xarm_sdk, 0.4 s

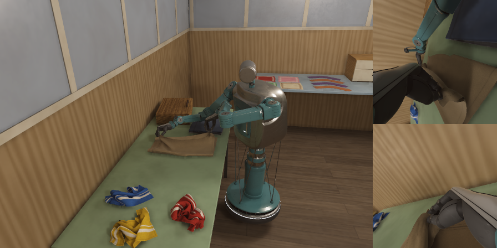R 728 -209 80, 51 79 -34, 84 -54 0, 0, tips 15 36 125, 22 49 125, 5 49 124. L 376 -84 109, 31 40 -86, -79 61 0, 0, tips 14 -36 125, 21 -49 125, 4 -51 126. Base. Camera 1153 1579 1040, -31 -85 -43, -94 35 -3
right.set_servo_cartesian([728.3, -209.3, 79.6, 179.5, -70.0, 58.0])
right.set_gripper_position(0)
right.move_thumb(14.6, 36.2, 124.6)
right.move_index(21.8, 49.2, 125.3)
right.move_middle(5.4, 49.5, 123.8)
left.set_servo_cartesian([375.9, -84.3, 109.1, -179.9, 30.3, -127.9])
left.set_gripper_position(0)
left.move_thumb(14.1, -35.8, 124.9)
left.move_index(21.0, -48.9, 125.2)
left.move_middle(4.3, -50.6, 125.6)
base.move(0.0, 0.0, 0.0)

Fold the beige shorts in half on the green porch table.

right.set_servo_cartesian([715.1, -229.3, 61.0, 179.7, -70.0, 57.8])
right.move_thumb(19.9, 75.8, 103.7)
right.move_index(17.3, 23.2, 110.6)
right.move_middle(5.0, 39.6, 118.1)
left.set_servo_cartesian([355.3, -115.5, 74.3, -179.8, 30.3, -127.9])
left.move_thumb(20.3, -76.4, 103.5)
left.move_index(18.0, -23.9, 111.1)
left.move_middle(5.1, -36.8, 117.6)
